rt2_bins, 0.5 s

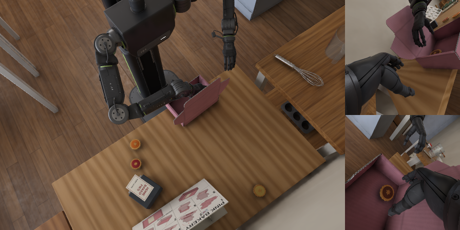R 408 56 889, 11 3 -99, 6 100 4, 81, tips 13 -9 104, 17 85 105, 3 88 105, -10 87 102, -24 87 86. L 367 274 910, 34 -26 -90, -73 54 -43, 66, tips 12 0 105, 18 -79 105, 3 -79 105, -10 -79 102, -23 -77 91. Base. Camera 877 -319 2122, -35 15 -93, 59 81 -9

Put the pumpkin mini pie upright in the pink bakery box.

0 125 40 128 128 129 95 0 128 128 128 128 128 128 128 128 128 128 128 128 128 128 128 128 128 128 128 128 128 47 128 128 128 128 128 128 128 128 128 128 128 128 128 128 128 128 128 128
